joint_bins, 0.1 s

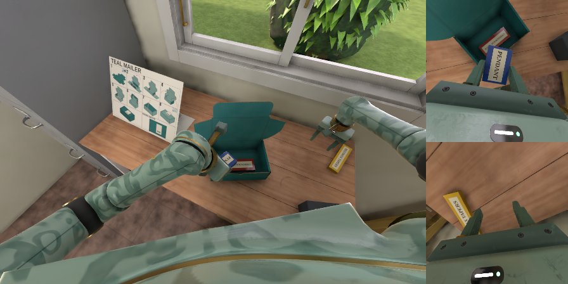R joints 36 58 -45 58 95 -83 -109, 416 -561 66, -1 1 -100, 82 57 0, 66. L joints 36 10 -66 119 64 -112 56, 327 -79 210, 25 -42 -87, -86 -51 0, 51. Torso joints 427. Base. Head -10 56. Camera 109 -13 672, 55 -10 -83, -17 -98 0

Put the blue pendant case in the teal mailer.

128 128 128 127 128 128 128 154 132 118 124 116 130 136 112 112 128 128 128 128 128 128
